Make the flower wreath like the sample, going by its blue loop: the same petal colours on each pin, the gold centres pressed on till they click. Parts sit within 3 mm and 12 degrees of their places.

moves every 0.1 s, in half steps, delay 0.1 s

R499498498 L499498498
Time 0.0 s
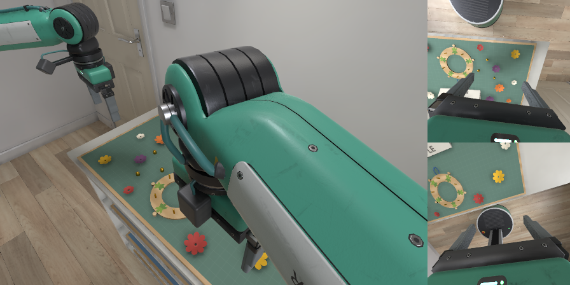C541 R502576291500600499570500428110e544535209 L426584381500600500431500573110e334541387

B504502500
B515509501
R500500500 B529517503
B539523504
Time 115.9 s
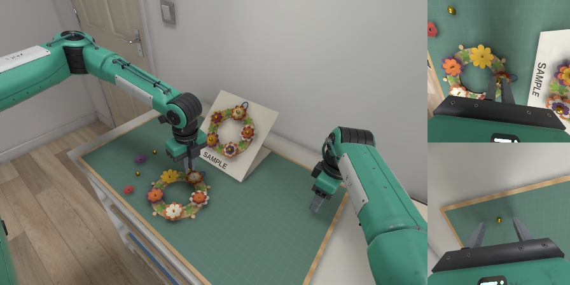C541 R576634345499600500432499427064e551567256 L483629367499600500577501563012e403554411

L505514497
hold
hold
hold
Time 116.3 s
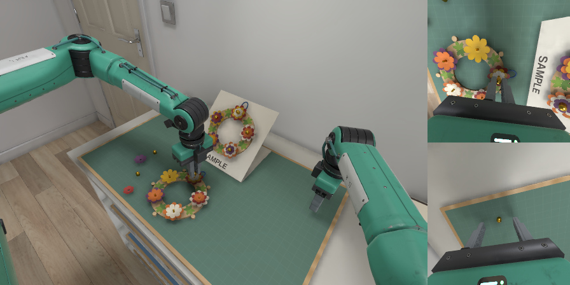C541 R576634345499600500432499427064e551567256 L486631366499600500577501563012e406556410

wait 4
L497502499
L497506499
L497510499
L498512501
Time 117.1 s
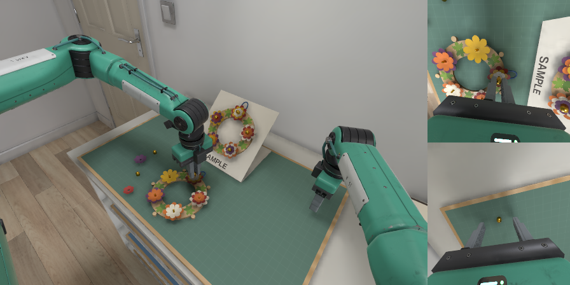C541 R576634345499600500432499427064e551567256 L486632366499600500577501563012e406556410

L497516499
L499516498
L499510498
hold
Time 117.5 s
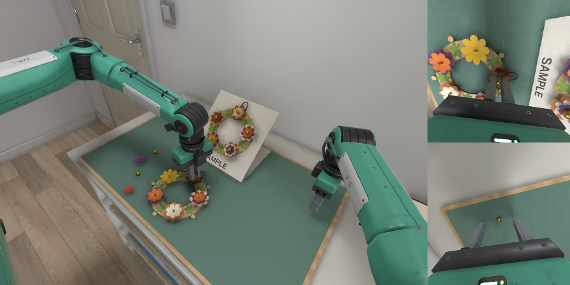C541 R576634345499600500432499427064e551567256 L486635367499600500577500563012e406558410

L499504498
L497500499
hold
hold
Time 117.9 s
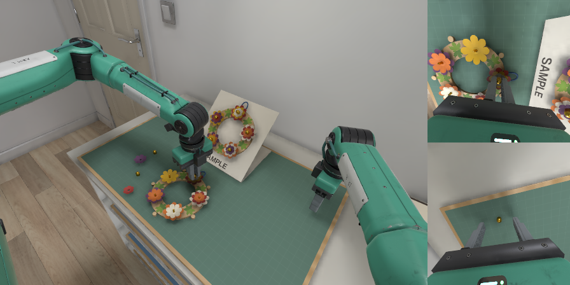C541 R576634345499600500432499427064e550567256 L486635367499600500577501563012e406558410

hold
hold
hold
L499500498500500500533
hold
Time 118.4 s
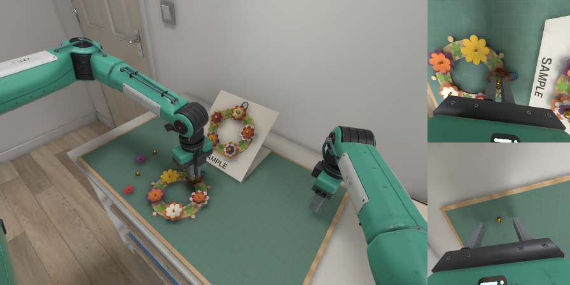C541 R576634345499600500432499427064e551567256 L486635367499600500577501563012e406558410

hold
hold
L495488506
L490474521
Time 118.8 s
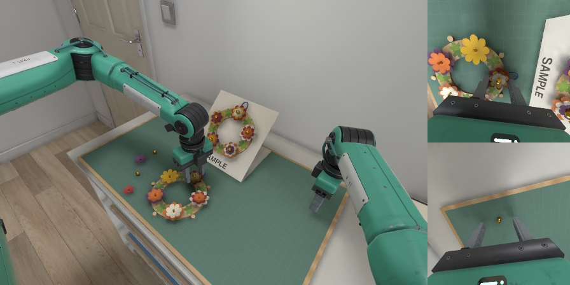C541 R576634345499600500432499427064e551567256 L486635366499600500577501563045e406558410

L480470545
Re498500508 L469478572e448486519
L461490592e439488520
L458496601
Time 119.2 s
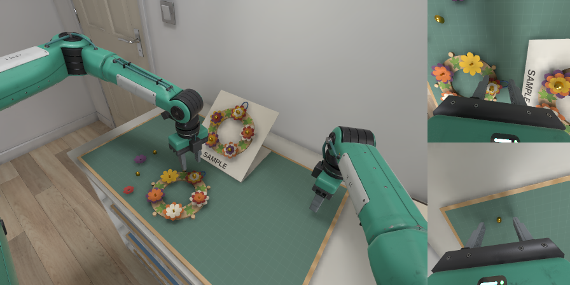C541 R576634345499600500432499427064e551567256 L481630378499600500577501563045e399555413

L458498601
L460498600
L460498600
L457498600e451496507
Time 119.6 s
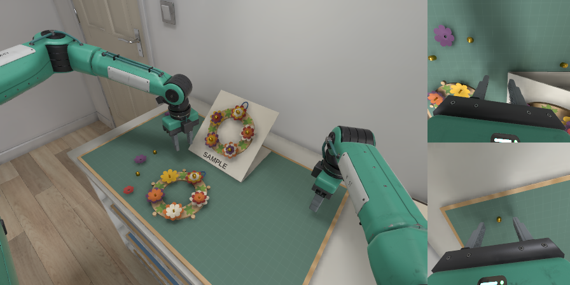C541 R576634345499600500432499427064e551566256 L473630400500600499577501563045e385555416

L457498600
L460496600
L461498599
L458498599502502499500
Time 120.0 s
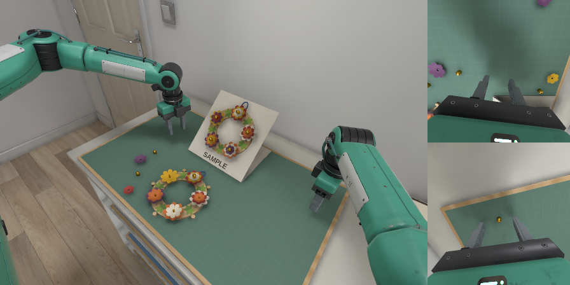C541 R576634345499600500432499427064e551567255 L465630422500600499577501563045e374555418

L458498599e478500500
L458498599
L462498596
L462500594
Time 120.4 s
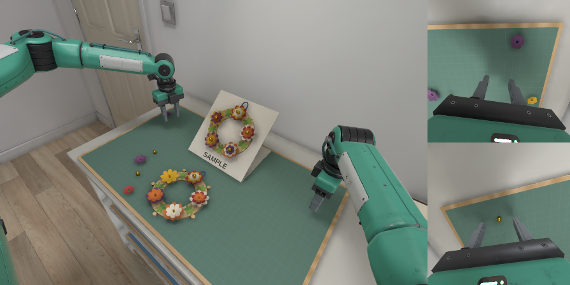C541 R576634345499600500432499427064e551566256 L455630446500600500578500563045e368556418

L466500584
L470506569e516508501
L479514548e520506501
L490518524
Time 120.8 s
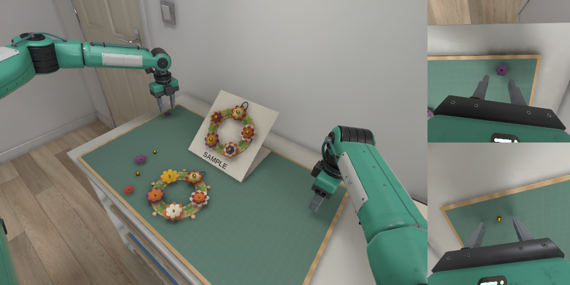C541 R576634346499600500432499427064e551566256 L450631460500600499578500563045e368557418

L495516506
hold
L499500498
hold
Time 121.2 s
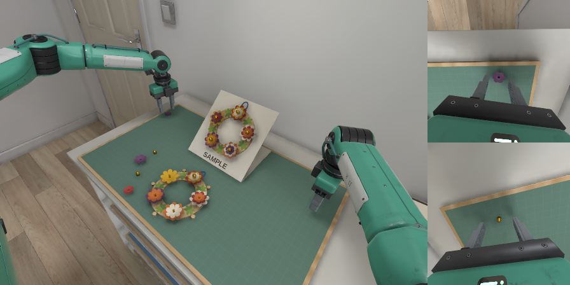C541 R576634345499600500432499427064e551566256 L449634463500600500578500563045e368558418

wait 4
L501496497
hold
L501496497
hold
hold
L499510498500500500496
L501522497
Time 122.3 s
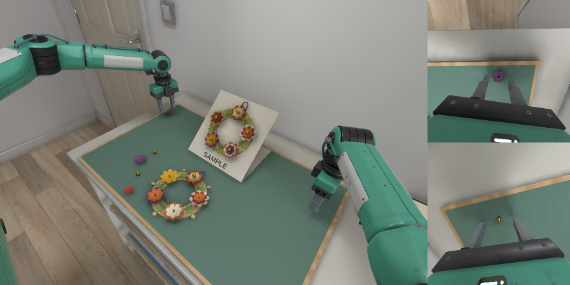C541 R576634345499600500432499427064e551566256 L449635463500600500578500563041e369559418

L499526496
L499518496
hold
L499500498
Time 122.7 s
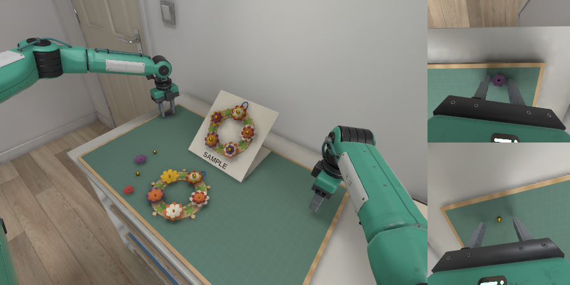C541 R576634346499600500432499427064e551566256 L449639462500600500578500563041e369561418

hold
hold
hold
L501498497498500501490
hold
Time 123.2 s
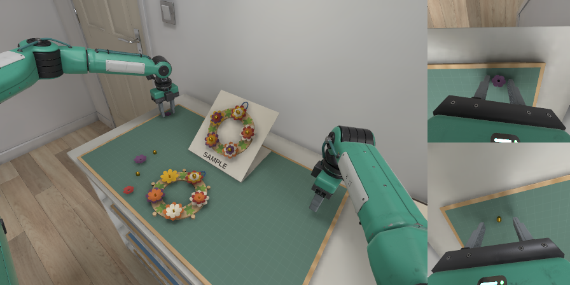C541 R576634345499600500432499427064e551566256 L449639462500600500578500563039e369561418

hold
hold
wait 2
L498472494
L500450486502502499500
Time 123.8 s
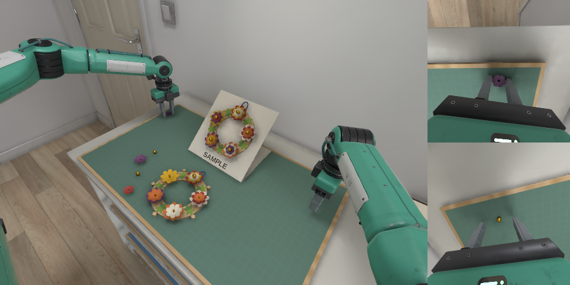C541 R576634345499600500432499427064e551566256 L449639462500600499578501563032e370561418

L507442454502504499500
L516452421500506500500e487474502
L519470400501508502500e490480500
L522488390500508500500e496492501
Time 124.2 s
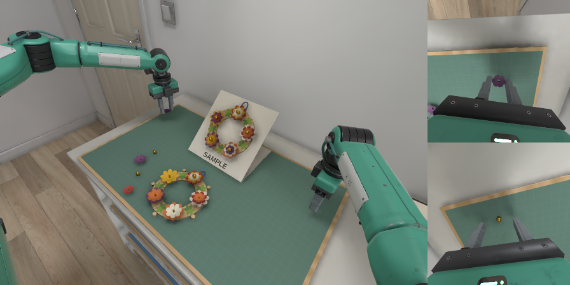C541 R576634345499600500432499427064e551566256 L452628448500600500580500559032e365555418

L521498386498508501500e504496499
L521498386498508501500
L521500386500508500500
L521498386499508498500
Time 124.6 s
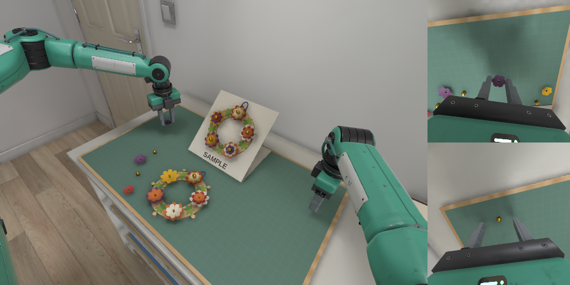C541 R576634345499600500432499427064e551566256 L456628427499600500583500555032e364554418

L521498386497510499500e529498500
L521498386498510501500e539498500
L523498388500510500500e545500498
L523498388500508500500e549498498
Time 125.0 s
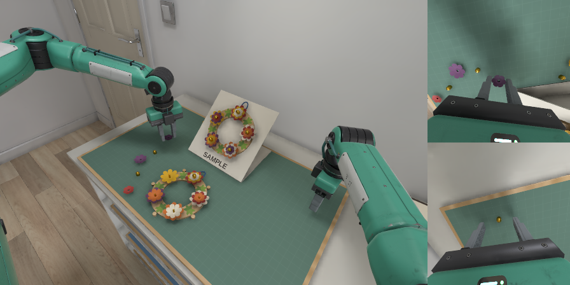C541 R576633345499600500432499427064e551566256 L460628403500600500587500549032e369554418

L520502387498508501500e557500495
L523498388500510500500
L521498386500510500500
L521496386499508498500
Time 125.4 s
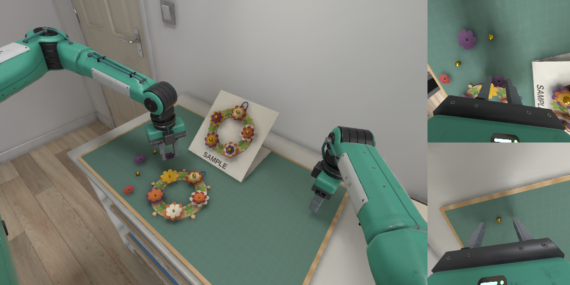C541 R576634345499600500432499427064e551567256 L465628380499600501590500543032e380553417

L520498387497508499500
L520500387498508501500e585506478
L521500389500508500500e586504473
L520500394499506498500e585506468
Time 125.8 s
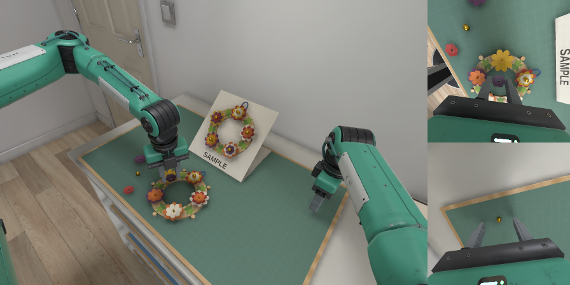C541 R576633346499600500432500427064e551565256 L470628353499600500593500537032e401554412

L516504409500506500500e572506470
L512502426
L507512449
L504514473499502498500
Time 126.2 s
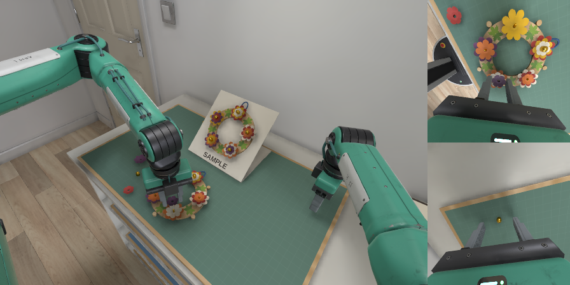C541 R576634345499600500432499427064e551566256 L473630337499600501594500535032e414555406

L499510491
L497504499
hold
hold
